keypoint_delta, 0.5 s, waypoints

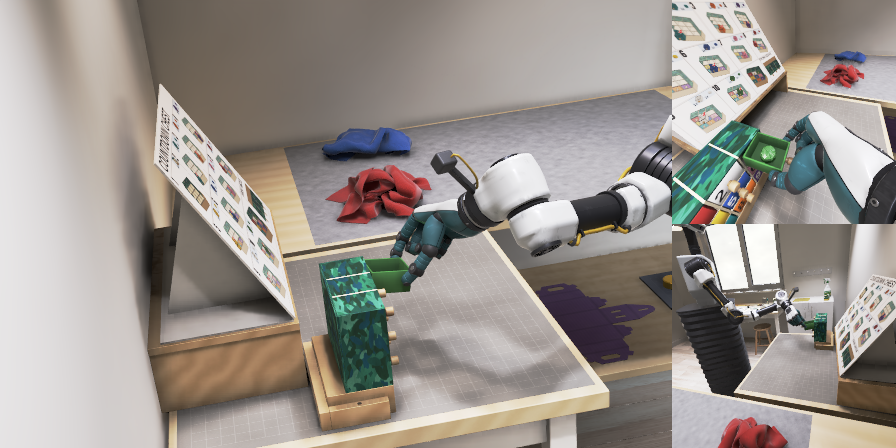R 25 628 1270, -63 76 -17, -27 -1 96, 29, tips 14 16 124, 15 74 125, 7 45 63, -10 43 56, -22 42 51. Base. Camera 772, -5 40 92, 99 11 0

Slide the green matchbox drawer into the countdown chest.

R479483481512517534528517506t501518497i502483496m500500500r500500500l500500500 B500500500
